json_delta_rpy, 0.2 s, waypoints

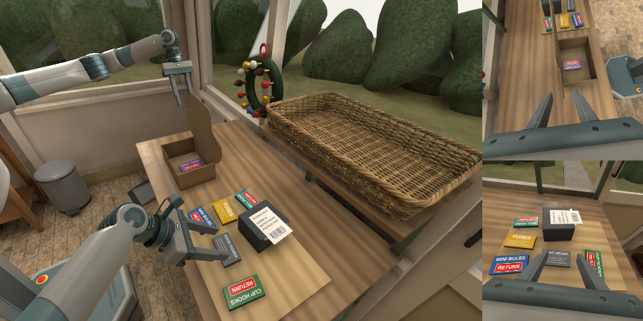R 582 -464 95, 71 -12 -69, -17 -98 0, 72. L 766 152 237, -2 -42 -91, -100 4 1, 50. Base. Camera 427 -770 642, 46 64 -61, 83 -56 3

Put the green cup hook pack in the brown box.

{"right": {"position": {"x": -27.4, "y": -68.1, "z": -12.5}, "rotation": {"roll": -0.1, "pitch": -0.1, "yaw": -1.5}}, "left": {"position": {"x": 0.1, "y": 0.2, "z": -0.1}, "rotation": {"roll": 0.0, "pitch": -0.1, "yaw": -0.1}}, "base": {"forward": 0.1, "left": 0.1, "turn_left": 0.0}}
